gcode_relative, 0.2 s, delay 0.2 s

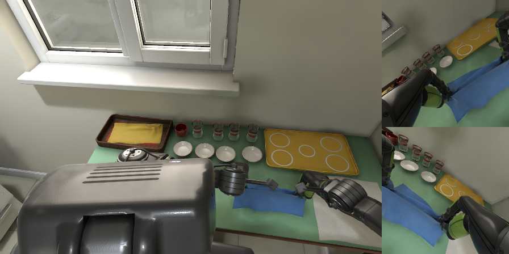R 417 -347 77, 1 12 -99, 100 5 2, 0, tips 14 37 122, 23 45 124, 4 50 122, -10 43 56, -22 42 51. L 416 -154 80, 2 -12 -99, -100 5 -2, 0, tips 13 -39 125, 23 -46 124, 7 -49 126, -10 -43 56, -22 -42 51. Base. Camera -32 -86 819, 68 16 -71, 18 -98 -5

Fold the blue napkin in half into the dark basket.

T1 G91 G1 X0.6 Y-0.3 Z1.9 A0.1 B-0.3 C0.0 S0.0
T2 G91 G1 X0.7 Y0.0 Z1.9 A-0.1 B-0.2 C0.0 S0.0
